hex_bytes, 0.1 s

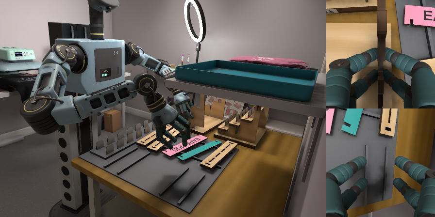R 69 335 683, 53 85 2, 77 -47 -44, 38, tips 18 -27 131, 19 27 131, -19 27 131, -19 -28 131. L 155 400 1085, 45 81 -37, -63 0 -78, 0, tips 19 7 129, 19 -8 130, -19 -8 130, -19 7 131. Base. Camera 470, 2 31 95, 100 -5 0

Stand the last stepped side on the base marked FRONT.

800800800800800800A828008008008008008008008008008008008007FC7FD8138007DD7FFFFF800800800800800800800800800800800800800800800
